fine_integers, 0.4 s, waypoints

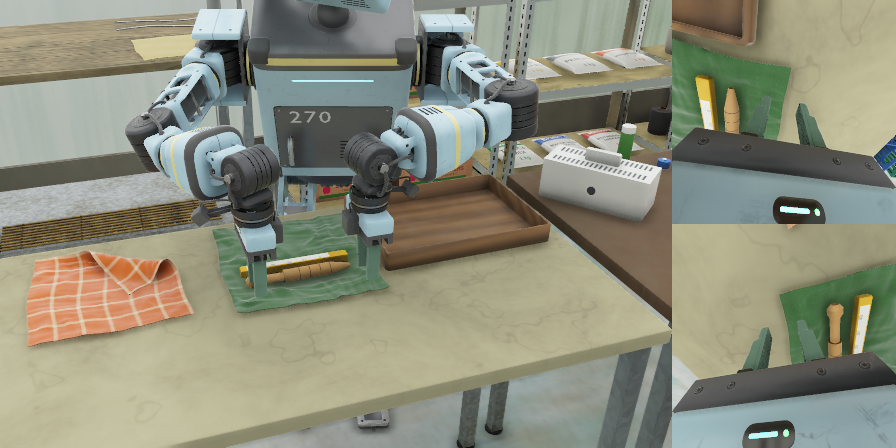R 628 -123 65, 1 0 -100, -95 -32 -1, 37. L 565 66 59, 0 0 -100, 95 31 0, 36. Base. Camera 1663 19 757, -87 -1 -49, -1 100 0
62766,-12299,6482,-25432,18313,-98,3664,56470,6631,5853,18438,25417,-27,3624,0,0,0

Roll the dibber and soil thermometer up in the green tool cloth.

62137,-12500,1554,-25345,18404,-97,3663,56014,6843,1343,18543,25342,-20,3624,-3,15,2
